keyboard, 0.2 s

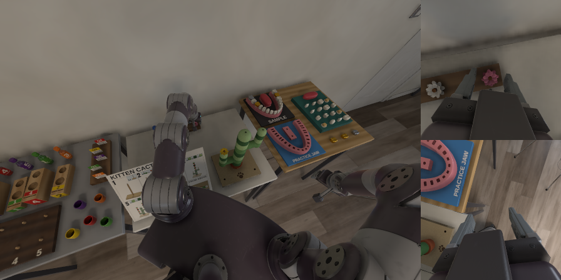R 492 670 218, 31 90 30, 71 -1 -70, 78. L -106 835 696, 1 92 38, 100 0 -3, 63. Base. Head 25 57. Camera 888, 0 84 55, 100 0 0

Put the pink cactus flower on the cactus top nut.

L> f5
